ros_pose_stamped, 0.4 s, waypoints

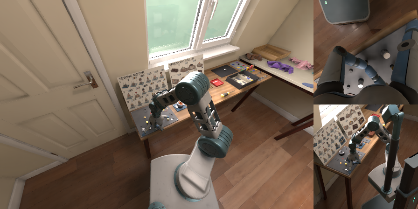R 417 160 748, -1 0 -100, 78 62 0, 1, tips 0 -9 129, 124 0 138, 0 10 128, -124 0 138. Base. Head -1 50. Camera 17 162 1496, 64 -1 -77, -1 -100 0
pose: {position: {x: 0.4175, y: 0.1601, z: 0.7479}, orientation: {x: -0.435, y: -0.900, z: 0.002, w: 0.002}}
gripper: {position: 0.0005}
thumb: {thumb_x: 0.0000, thumb_y: -0.0094, thumb_z: 0.1288}
index: {index_x: 0.1239, index_y: 0.0000, index_z: 0.1383}
middle: {middle_x: 0.0000, middle_y: 0.0101, middle_z: 0.1284}
ring: {ring_x: -0.1237, ring_y: 0.0000, ring_z: 0.1383}
base: {forward: 0.0000, left: 0.0000, turn_left: 0.000}
head: {pan: -0.011, tilt: 0.874}

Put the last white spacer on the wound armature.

pose: {position: {x: 0.4175, y: 0.1600, z: 0.7515}, orientation: {x: -0.435, y: -0.900, z: 0.002, w: 0.003}}
gripper: {position: 0.0000}
thumb: {thumb_x: 0.0000, thumb_y: -0.0084, thumb_z: 0.1258}
index: {index_x: 0.1168, index_y: 0.0000, index_z: 0.1444}
middle: {middle_x: 0.0000, middle_y: 0.0061, middle_z: 0.1248}
ring: {ring_x: -0.1167, ring_y: 0.0000, ring_z: 0.1443}
base: {forward: 0.0001, left: 0.0000, turn_left: 0.000}
